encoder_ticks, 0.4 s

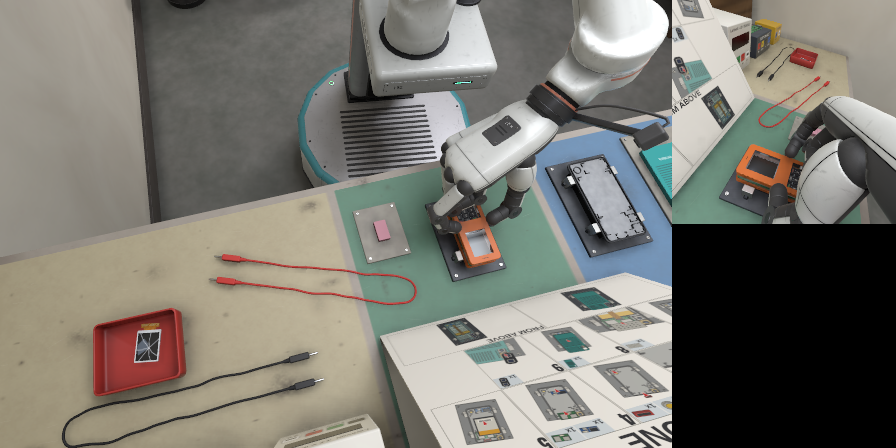R joints -12 2 118 -70 63 115, 613 -34 41, 39 2 -92, 14 -99 3, 25, tips 24 35 155, 23 98 157, 9 64 89, -15 61 80, -32 59 73. Torso joints 301. Camera 797 -280 605, -35 5 -94, 11 99 1
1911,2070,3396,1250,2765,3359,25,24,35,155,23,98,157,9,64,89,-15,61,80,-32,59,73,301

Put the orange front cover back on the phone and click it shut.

1910,2076,3408,1237,2752,3382,10,24,44,152,25,89,154,9,64,89,-15,61,80,-31,59,74,301
